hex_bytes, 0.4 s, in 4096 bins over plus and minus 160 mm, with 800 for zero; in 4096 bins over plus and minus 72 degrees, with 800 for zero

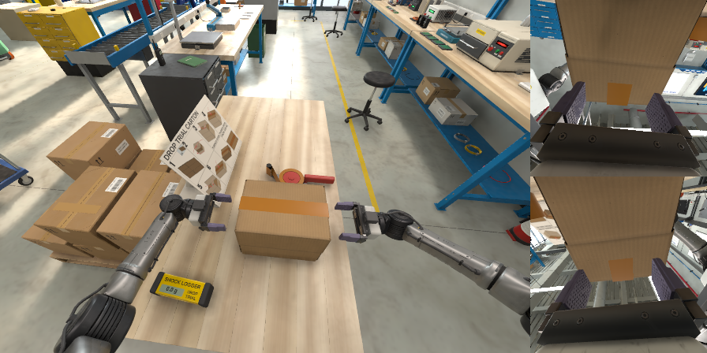R 248 574 295, -100 0 8, -8 7 -99, 94. L -134 573 325, 100 0 -8, 8 -7 99, 94. Base. Head -12 50. Camera 704, 0 77 64, 100 0 0

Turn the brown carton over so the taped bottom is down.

8767EA9AA8007FA86500787680E9C18007F678E010800800800800800
